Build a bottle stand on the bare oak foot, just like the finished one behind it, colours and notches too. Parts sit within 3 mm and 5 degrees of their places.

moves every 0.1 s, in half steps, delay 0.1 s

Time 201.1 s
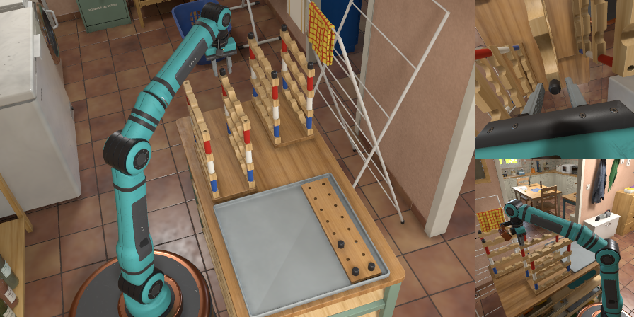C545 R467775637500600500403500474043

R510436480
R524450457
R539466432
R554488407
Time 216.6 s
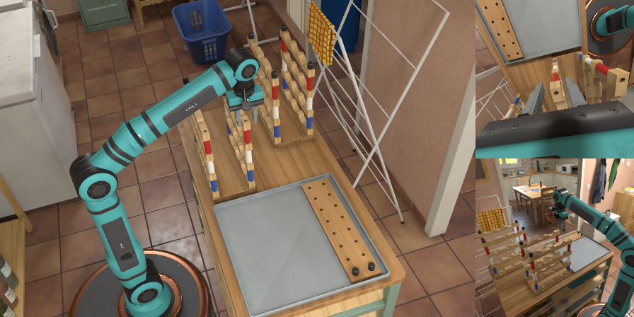C545 R491776558500600501403500474043

R581542399
R581544400
R578548401
R578552403
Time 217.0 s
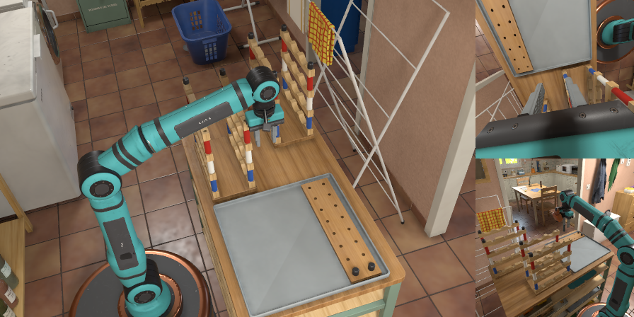C545 R505783541500600501403500474043

R575558404
R575562406
R574566408
R574566408
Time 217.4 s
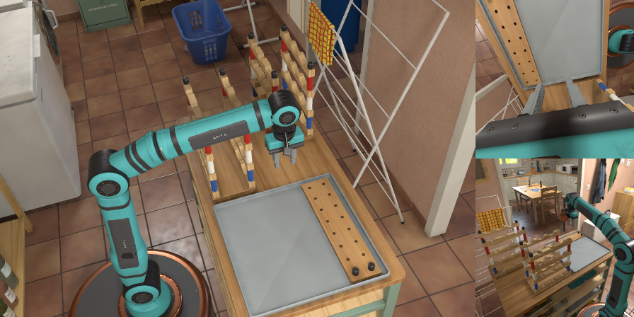C545 R518794524500600501403500474043

R574566410
R572568410
R572568410
R569568411
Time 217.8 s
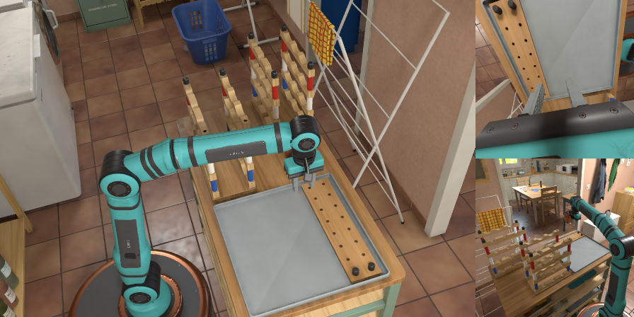C545 R531806509500600501403500474043

R571568411
R569568411
R569570411
R569570411
